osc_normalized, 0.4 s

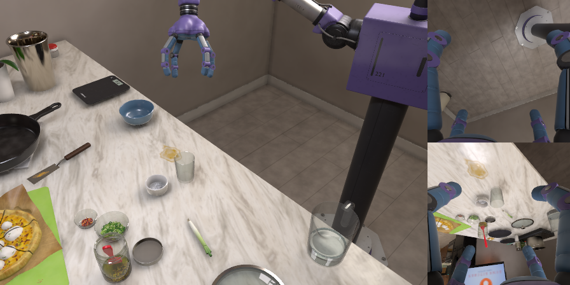R 585 -611 1299, 45 26 -85, 28 87 42, 157, tips 0 -92 180, 84 0 180, 0 84 180, -84 0 180. L 329 363 1314, 0 0 -100, 0 -100 0, 195, tips 0 110 179, 110 0 179, 0 -110 179, -110 0 179. Camera 1526 23 1895, -68 -39 -62, -50 87 0

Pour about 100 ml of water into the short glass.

[0.377, -0.204, -0.069, 0.312, -0.590, -0.065, -0.63, 0.000, -0.027, -0.009, 0.115, 0.000, -0.006, 0.000, 0.116, -0.006, -0.116, 0.000, -0.006, 0.000, 0.000, 0.000, 0.000, 0.000, 0.000, -1.00, 0.000, 0.000, 0.000, 0.000, 0.000, 0.000, 0.000, 0.000, 0.000, 0.000, 0.000, 0.000]
